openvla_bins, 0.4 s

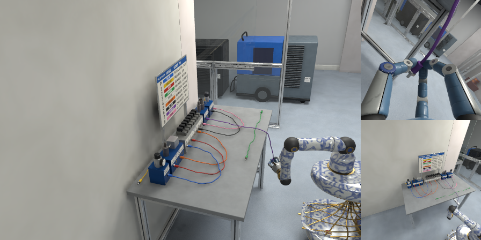R 715 306 2232, -3 -43 90, 98 -19 -6, 7, tips 0 -17 147, 8 7 145, -2 7 142. Base. Camera 1928, -7 -89 -45

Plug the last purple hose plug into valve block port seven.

130 124 119 102 138 135 57 128 128 128 128 128 128 128 128 128 128 128 128
